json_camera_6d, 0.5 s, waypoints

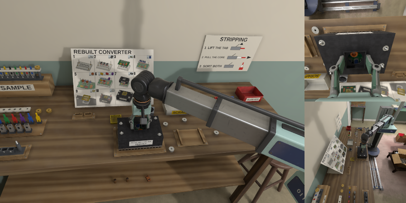R -54 103 887, -9 76 65, -98 4 -18, 55. Base. Camera 753, 9 -76 -64
{"arm": {"position": [-0.054, 0.103, 0.887], "rotation": [0.162, 0.653, -0.739, -0.982, 0.035, -0.185], "gripper": 0.055}, "base": [0.000, 0.000, 0.000]}

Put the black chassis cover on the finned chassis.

{"arm": {"position": [-0.054, 0.103, 0.886], "rotation": [0.162, 0.653, -0.740, -0.982, 0.035, -0.185], "gripper": 0.070}, "base": [0.000, 0.000, 0.000]}
